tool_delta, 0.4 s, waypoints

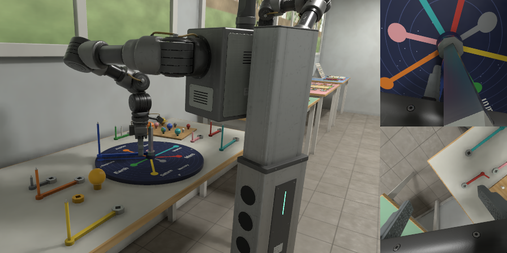R 376 73 1584, -5 100 0, -81 -4 -59, 110. L -191 425 1148, 0 100 0, 22 0 -98, 11. Base. Camera 469, 1 26 97, 100 -3 0

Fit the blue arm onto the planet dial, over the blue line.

R531470518487492499500 L500500500500500500489 B500500500
